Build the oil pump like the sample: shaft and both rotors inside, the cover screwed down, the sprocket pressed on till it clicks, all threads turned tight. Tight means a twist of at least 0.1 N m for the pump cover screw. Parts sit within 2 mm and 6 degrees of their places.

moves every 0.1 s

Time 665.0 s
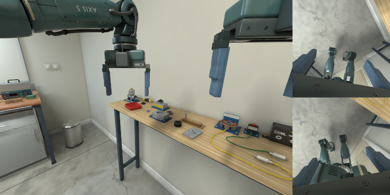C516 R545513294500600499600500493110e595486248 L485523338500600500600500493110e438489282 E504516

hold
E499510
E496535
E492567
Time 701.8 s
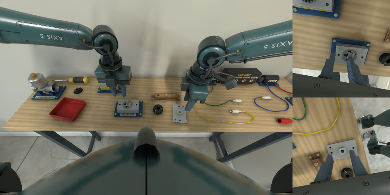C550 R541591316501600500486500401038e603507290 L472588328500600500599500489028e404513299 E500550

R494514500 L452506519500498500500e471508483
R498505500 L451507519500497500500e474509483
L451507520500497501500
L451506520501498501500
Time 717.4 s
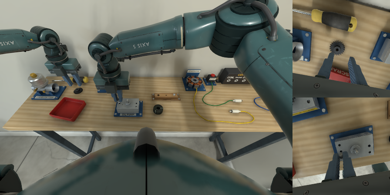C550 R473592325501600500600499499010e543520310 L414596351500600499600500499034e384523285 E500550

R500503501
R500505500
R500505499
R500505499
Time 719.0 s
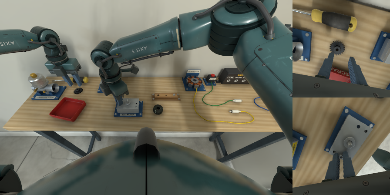C550 R473597325501600500556499417010e541518309 L414596351500600499600500499034e384523285 E500550

R500501500500555500500
R500501500500556500500
R500501500500555500500e494488495
R501501500500555500500
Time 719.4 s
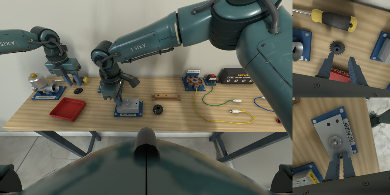C550 R473597325501600500476500403010e539514307 L414596351500600499600500499034e384523285 E500550

R501502500500555500500
R501502500500556499500
R500502500500556499500e494494496
R500502500500555500500e497497498
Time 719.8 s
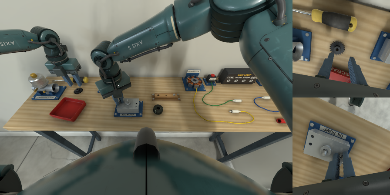C550 R473597325501600500412501452010e537510305 L414596351500600499600500499034e384523285 E500550

R501502500500555500500e501502501
R501502500500556500500
R501502500500556500500e500502501
R500502500500555499500
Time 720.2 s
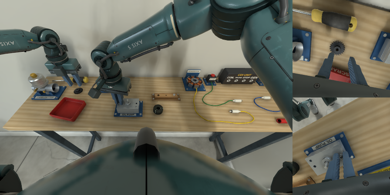C550 R473597325501600500405501532010e537510305 L414596351500600499600500499034e384523285 E500550

R500502500500556500500e500503501
R500502500500556500500
R501502500500555500500
R501502500500552500500
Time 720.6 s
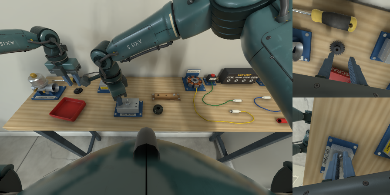C550 R473597325501600500461500592010e535508304 L414596351500600499600500499034e384523285 E500550

R501502500500533500500
hold
hold
hold
R500500500500500500500
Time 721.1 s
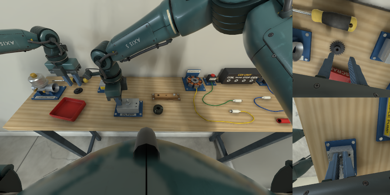C550 R473597325501600500489500599010e534506303 L414596351500600499600500499034e384523285 E500550

hold
hold
hold
R500501500500477499510
R501501500500454499505
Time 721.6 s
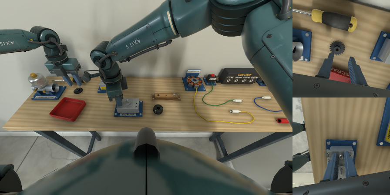C550 R473597325502600500467500594016e534507303 L414596351500600499600500499034e384523285 E500550

R500501500499446500500
R500500500499447500500
R500500500500447500500
R500500500500446500500
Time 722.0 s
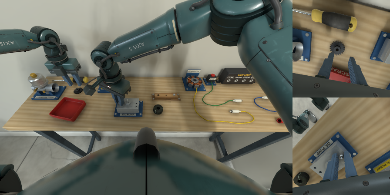C550 R473597325502600500409502541015e538513306 L414596351500600499600500499034e384523285 E500550

R500500500500447500500
R500500500500447501500
R500500500500446501500
R500500500500447500500
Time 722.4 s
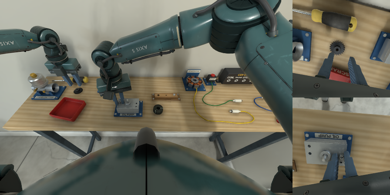C550 R473597325501600500407501463015e541517308 L414596351500600499600500499034e384523285 E500550

R499500500500447500500
R500500500500445500500
R500500500500446500500e502506502
R500500500500446500500
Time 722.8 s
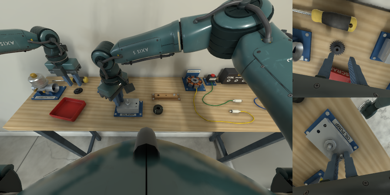C550 R473598325501600500454501411015e542521310 L414596351500600499600500499034e384523285 E500550

R499500500500446500500
R500500500500446500500
R500500500500446500500
R500500500500446500500
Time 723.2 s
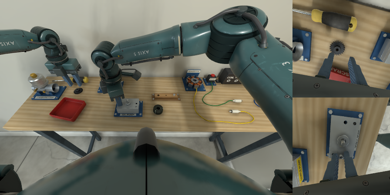C550 R473598325501600500542499409015e543525310 L414596351500600499600500499034e384523285 E500550

R500500500500446500500
R500500500500446500500
R500500500500446500500
R500500500500446500500e501501500
